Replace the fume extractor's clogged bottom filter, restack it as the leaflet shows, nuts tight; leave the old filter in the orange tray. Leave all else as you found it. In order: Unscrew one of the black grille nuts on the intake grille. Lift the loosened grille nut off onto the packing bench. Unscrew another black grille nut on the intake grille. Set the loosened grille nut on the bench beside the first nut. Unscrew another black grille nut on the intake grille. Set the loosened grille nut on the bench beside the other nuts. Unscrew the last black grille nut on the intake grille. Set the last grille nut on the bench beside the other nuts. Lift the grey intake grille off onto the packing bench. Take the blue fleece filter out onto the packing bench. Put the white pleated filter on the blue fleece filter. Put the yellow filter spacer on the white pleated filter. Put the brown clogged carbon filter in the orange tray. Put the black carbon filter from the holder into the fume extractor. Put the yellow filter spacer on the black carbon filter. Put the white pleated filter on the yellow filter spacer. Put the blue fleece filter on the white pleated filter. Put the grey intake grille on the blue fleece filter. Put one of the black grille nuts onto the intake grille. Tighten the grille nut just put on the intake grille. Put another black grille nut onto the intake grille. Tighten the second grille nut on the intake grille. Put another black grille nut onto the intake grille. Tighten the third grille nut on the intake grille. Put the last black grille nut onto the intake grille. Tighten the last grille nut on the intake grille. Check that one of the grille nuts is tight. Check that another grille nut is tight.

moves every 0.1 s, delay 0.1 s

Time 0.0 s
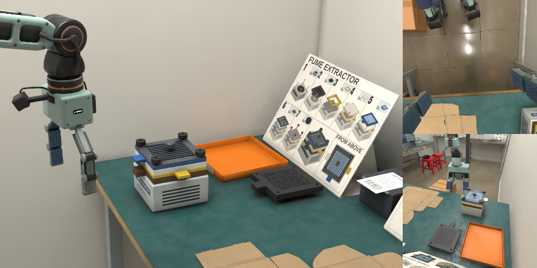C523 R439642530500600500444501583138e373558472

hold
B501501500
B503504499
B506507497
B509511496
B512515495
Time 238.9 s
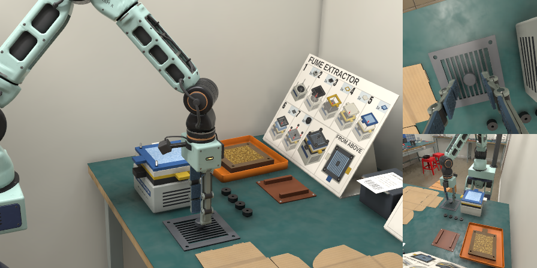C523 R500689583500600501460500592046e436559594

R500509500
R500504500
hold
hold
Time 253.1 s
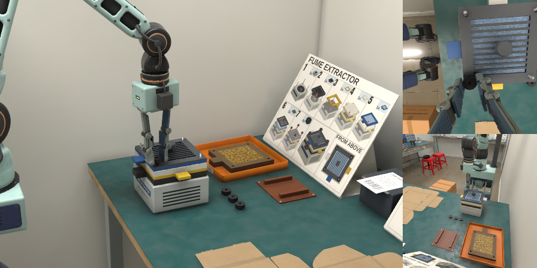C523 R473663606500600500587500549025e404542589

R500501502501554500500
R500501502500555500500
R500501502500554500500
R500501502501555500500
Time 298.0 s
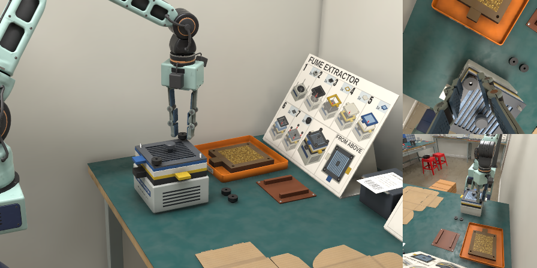C523 R488663645500600500597500474035e413557616

R500500499500445500500
R500500499500445500500
R500500500500445500500
R500500499500446500500
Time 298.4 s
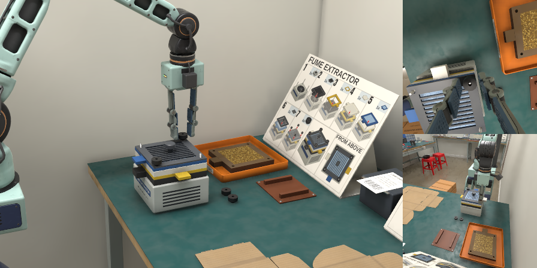C523 R488663645500600500583500556035e416555611

R500500500500446500500
R500501500500445500500
R500500500500445500500
R500500499500446500500
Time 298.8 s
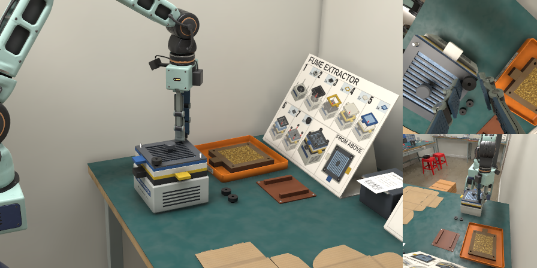C523 R488663645500600500514500599035e420554606

R500500500500446500500
R500500500500445500500
R500500500500446500500
R500500499500446500500
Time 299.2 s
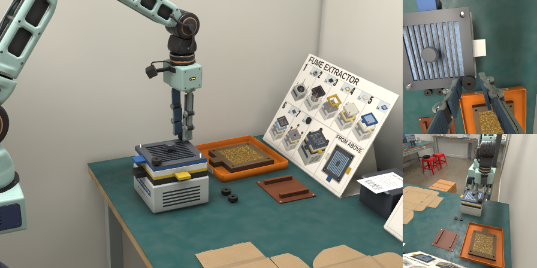C523 R488663645500600500436500577035e423553601

R500500500500446500500
R500500500500445500500
R500501500500446500500
R500501499500445500500
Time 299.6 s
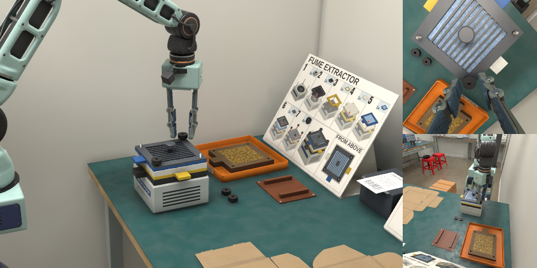C523 R488663645500600500400500505035e426553597

R500500499499445500500
R500500500500445500500
R500500501500446500500
R500500500500446500500
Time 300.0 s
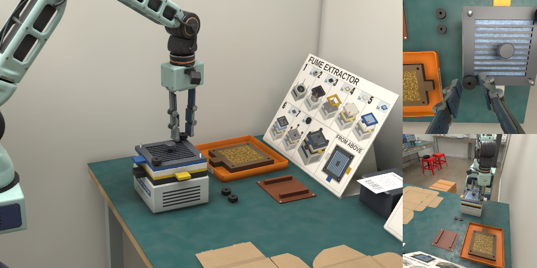C523 R488663645500600500430500429035e430554592

R500500500500445500500e506502493
R500501499500446500500
R500501500500445500500
R500500500500453501484
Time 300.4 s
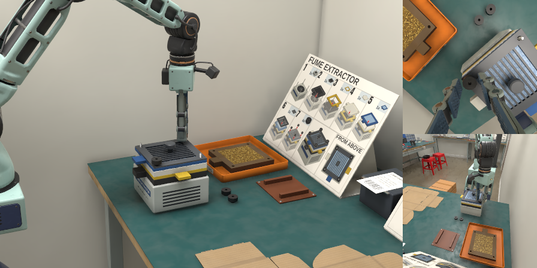C523 R488663645500600500506500400035e433555588

R500499500500492500500
R500500500500533500500
R500500500500552500500
R500500500500555500500
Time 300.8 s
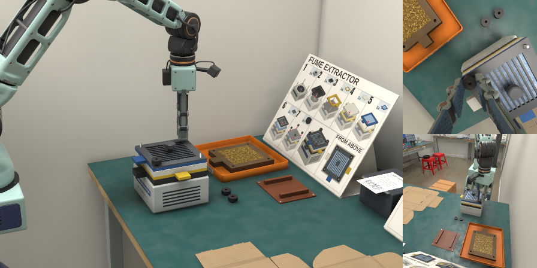C523 R488663645500600500499500400024e434555587

R500500500500554500500
R500500500500556500500
R500500500499554500500
R500500500499554500500
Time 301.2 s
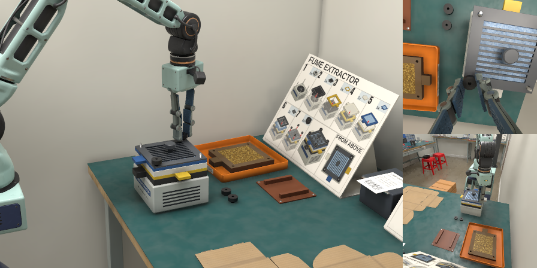C523 R488663645500600500425500434024e430554592

R500499500500555500500
R500499500500554500500
R500499500500554500500
R500499500500554500500
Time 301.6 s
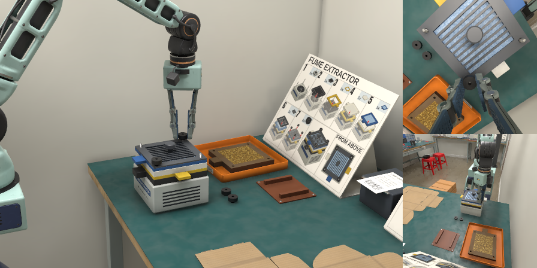C523 R488664645500600500401500511023e427553596

R499499500500554500500
R499499500500555500500
R499499500500554501500
R499499500500554501500
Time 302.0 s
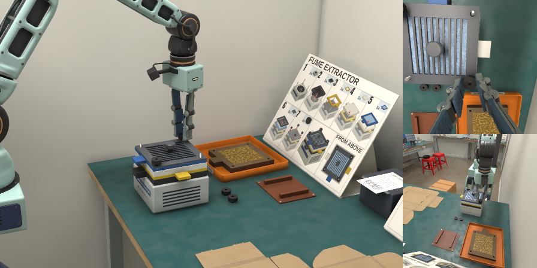C523 R488664645500600500441500581023e423553600

R499499501500555500500
R499499501500556500500e491501513
R499499501500555500500
R499499501500554500500
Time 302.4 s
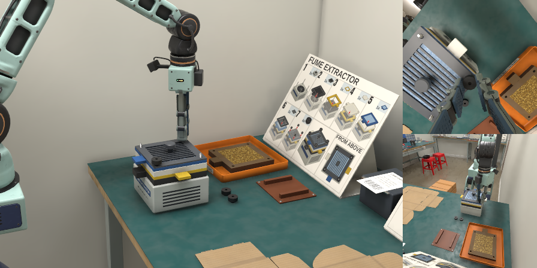C523 R488664644500600500522500598023e420554605

R499499502500554500500
R499498502500554500500
R499498502501555500500
R499498502501555500500
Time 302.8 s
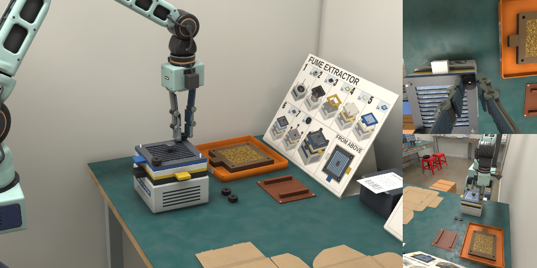C523 R488664644500600500587500550023e417555610

R499498502501555500500
R499498503501554500500
R499498503501555500500e491507515
R500498503501551500500
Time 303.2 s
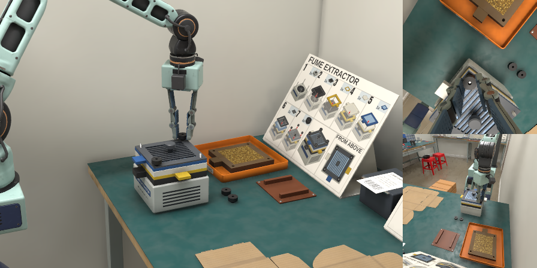C523 R488664644500600500595500468024e414556615

R500498503501531500500
hold
R500498503501501500500
hold
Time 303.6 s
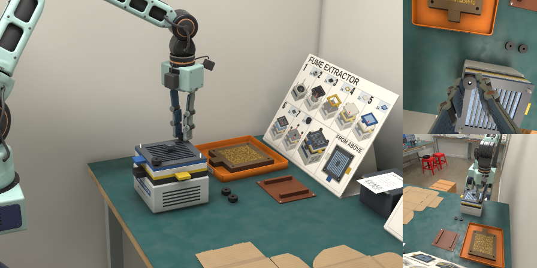C523 R488664644500600500576500435023e411558619

R500500500500500500500
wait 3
R500499502501476500511
R500498502500453500500
R500499502500444500500
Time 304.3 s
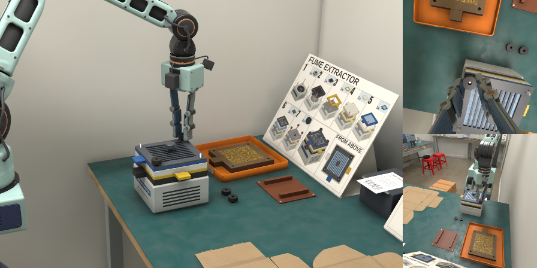C523 R488664644500600500584500445025e412558618

R500500500500444500500
R500500499500445500500
R500500499500445499500
R500500500500446500500
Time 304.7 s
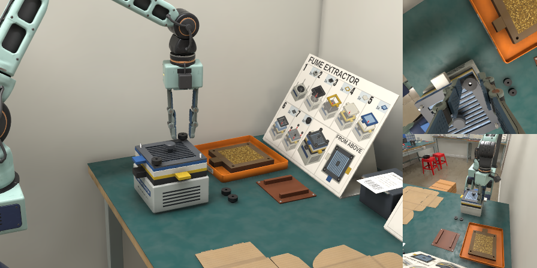C523 R488664645500600500596500527035e416555612

R500500500500445500500
R500500500500445500500
R500500499500446500500
R500500500500446500500
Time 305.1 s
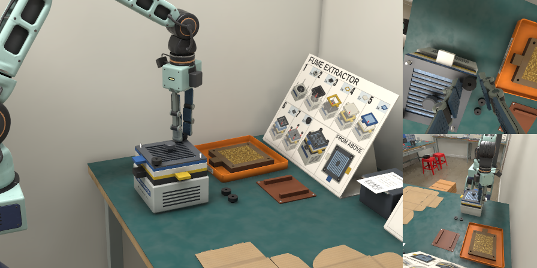C523 R488664645500600500545500590035e419554607

R500500500500446500500
R500500500500446500500
R500500499500445500500
R500500499500445500500
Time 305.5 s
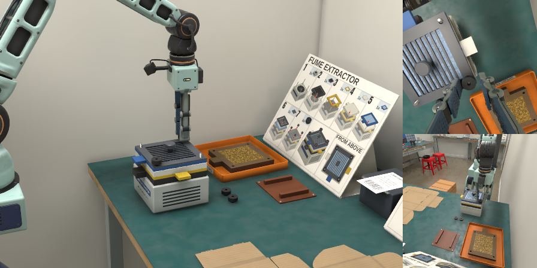C523 R488664645500600500464500593035e422553602

R500500500500445500500
R500501500500446500500
R500501500500446500500
R500500500500446500500
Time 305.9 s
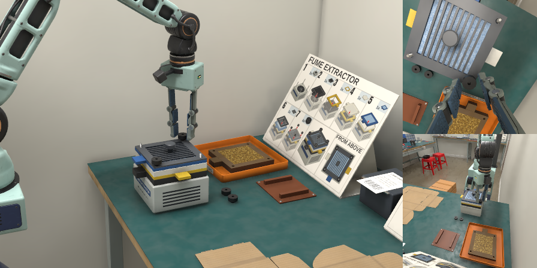C523 R488664645500600500406500535035e425553598

R500500500499446500500
R500500499499446500500
R500500500500446500500
R500500500500445500500
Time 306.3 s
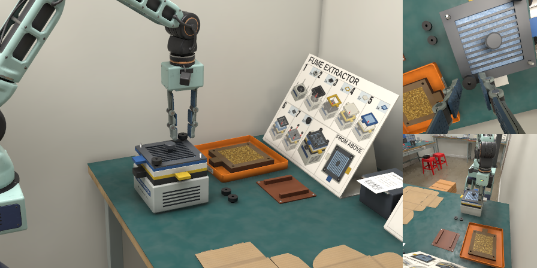C523 R488664645500600500411500454035e429554594

R500501500500446500500
R500501500500445501500e507502492
R500500499500445501500
R500500500500445500500
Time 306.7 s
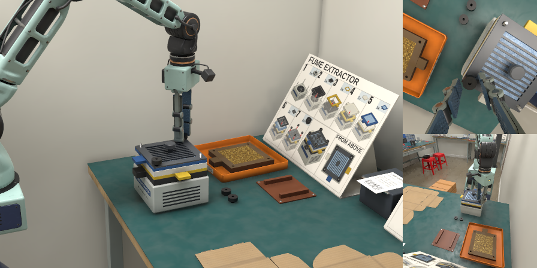C523 R488664645500600500475500403035e432555589

R500500500500454500484
R500500500500492500500
R500500500501533500500
R500500500500552500500
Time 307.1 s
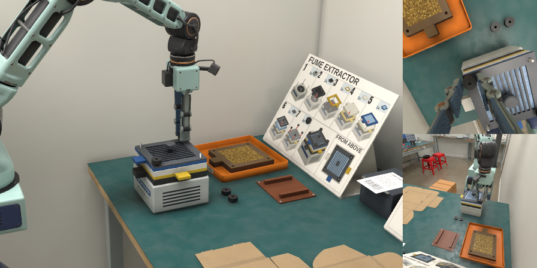C523 R488664645500600500528500404024e434556587

R500500500500555500500
R500500500500556500500
R500500500500555500500
R500500500500554500500
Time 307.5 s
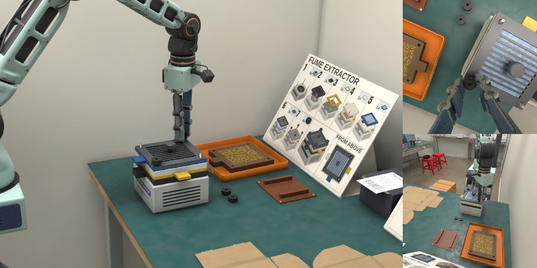C523 R488664645500600500449500414024e431554591

R500499500500554500500
R500499500499555500500
R500499500499556500500
R500499500500555500500
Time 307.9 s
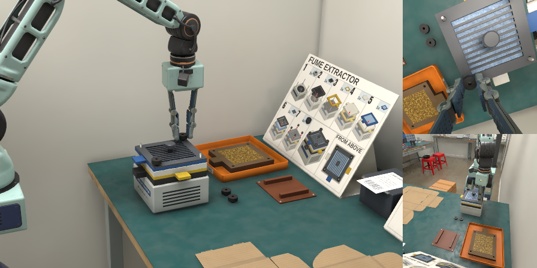C523 R488664645500600500402500480024e428553595

R500499500500555500500
R499499500500554500500
R499499500500555500500
R499499500500555500500
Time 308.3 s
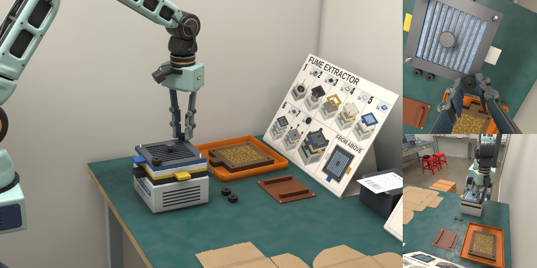C523 R488664645500600500419500559023e424553599

R499499501500554500500
R499499501500555500500
R499499501500555500500e491502513
R499499501500555500500
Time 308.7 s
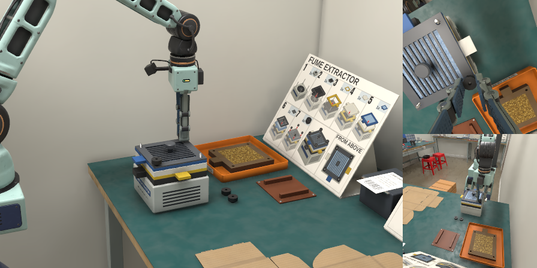C523 R488664645500600500490500599023e421553604

R499499501500555500500
R499498501501555500500
R499498502501555500500
R499498502501554500500
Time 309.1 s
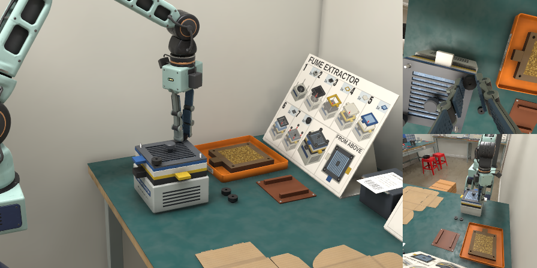C523 R488664644500600500568500574024e418554609

R499498502501555500500
R499498502501555500500
R499498502501555500500
R499498503501554500500
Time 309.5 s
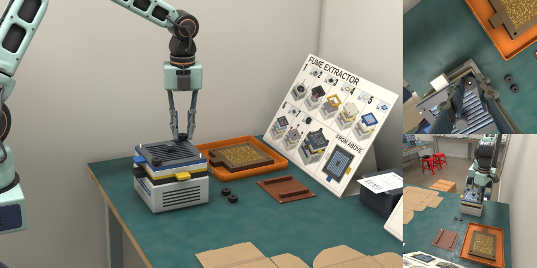C523 R488664644500600500600500499023e415556614

R500498503501550500500e492507515
R500498503501531500500
R500498503500510500500
hold
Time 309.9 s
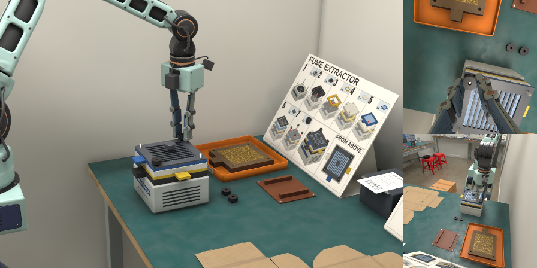C523 R488664644500600500577500436024e411558619

R500498503501500500500
hold
hold
R500500500500500500500
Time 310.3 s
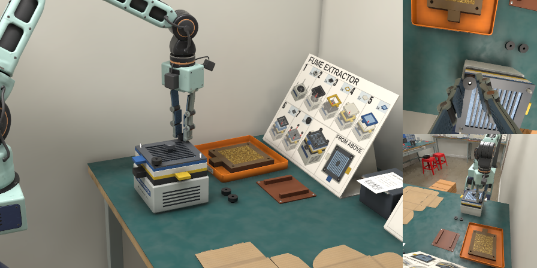C523 R488664644500600499575500434023e411558619

hold
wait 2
R500499501501475500511
R500498502501452500500
R500498502500445500500
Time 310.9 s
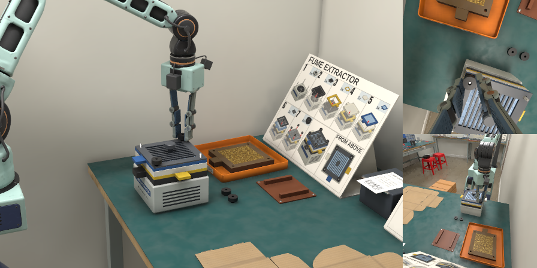C523 R488664644500600500589500455026e412558618

R500500500500445499500
R500500499500445500500
R500500499500445500500
R500500500500445500500
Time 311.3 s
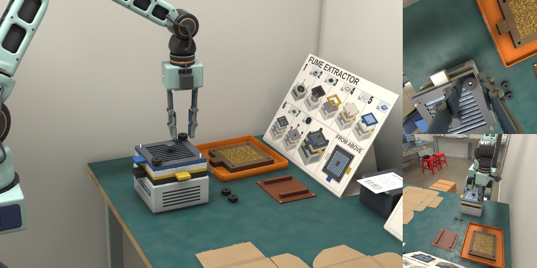C523 R488664645500600500593500537035e415555612

R500500500500446500500
R500500500500446500500
R500501499500445500500
R500500499500446500500
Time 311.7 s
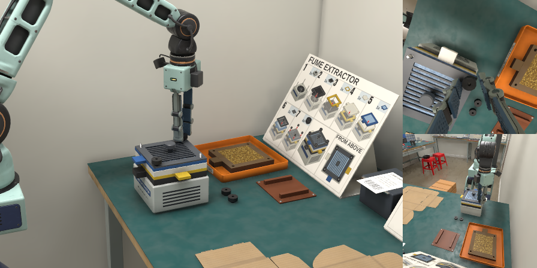C523 R488664645500600500535500594035e419554607

R500500500500446500500
R500500500500446500500
R500500500500445500500
R500500500500446500500
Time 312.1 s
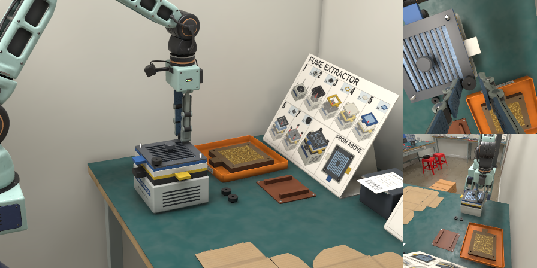C523 R488664645500600500453500588035e422554602

R500500500500446500500
R500500500500445500500
R500500499500445500500
R500501499500445500500
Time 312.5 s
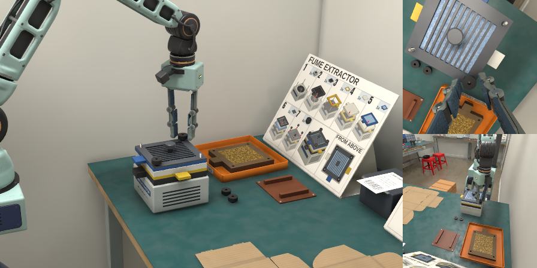C523 R488664645500600500403500525035e425553598

R500501500500445500500
R500500500500446500500
R500500500500454500479
R500500500500492500500
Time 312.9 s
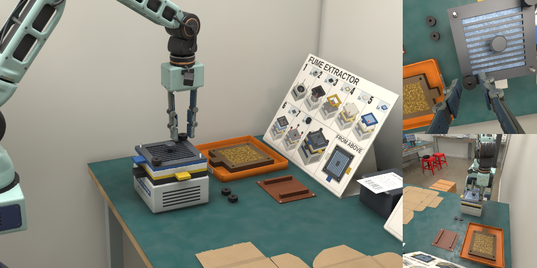C523 R488664645500600500416500446035e429554593

R500500500500533500500
R500499500500552500500
R500499500500555500500e490499513
R500499500500555500500
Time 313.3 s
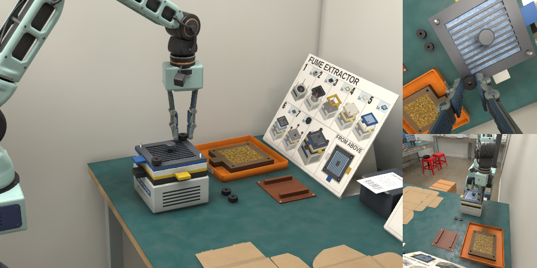C523 R488664645500600500401500490025e428554595

R500499500500555500500
R499499500500555500500
R499499500500555500500
R499499500500555501500
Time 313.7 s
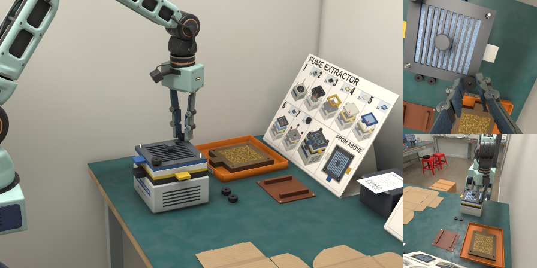C523 R488664645500600500426500567025e424553600

R499499501500554501500
R499499501500556500500
R499498501500555500500
R499498501501555500500
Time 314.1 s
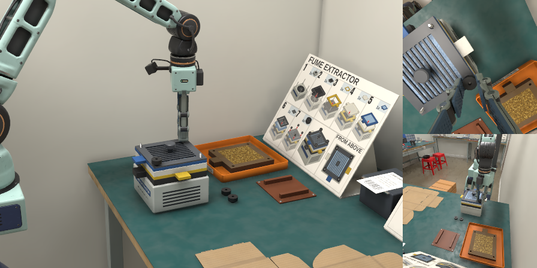C523 R488664645500600500501500600025e421554604

R499498501501554500500
R499498501500554500500
R499498502500555500500
R499498502501555500500
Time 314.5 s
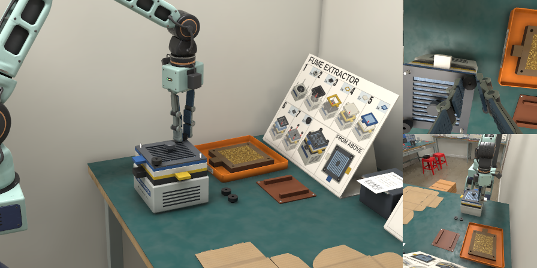C523 R488664644500600500574500567025e418555609

R499498502501553500500e491503514
R500500500500498500500
hold
hold
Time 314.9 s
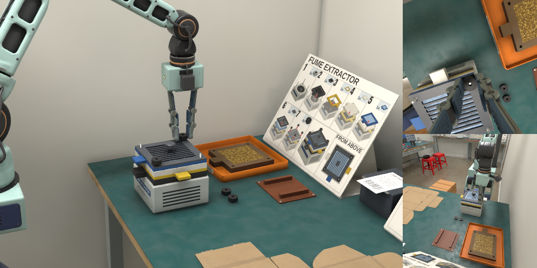C523 R488664645500600500591500540025e416555612

hold
hold
R500500499500515500500
R500500499500528500500
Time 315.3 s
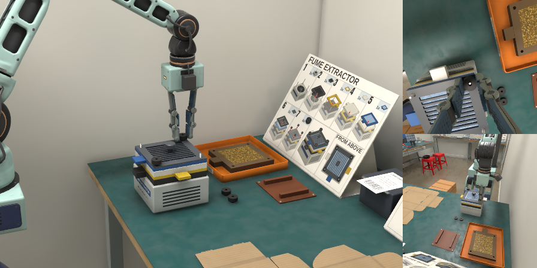C523 R488664645500600500592500539025e416555612

R500500500500521500500
R500500500499507500500
hold
R500500500500501500500
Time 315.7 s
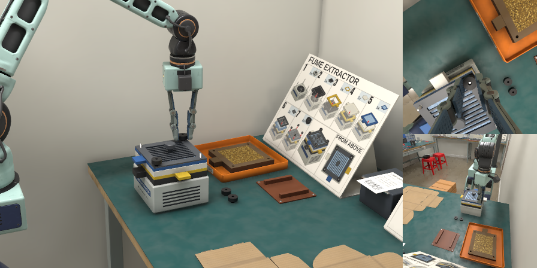C523 R488664644500600500599500516023e415556613

R500500500500503500500
R500500500500515500500
R500500501500525500500
R500500501500518500500
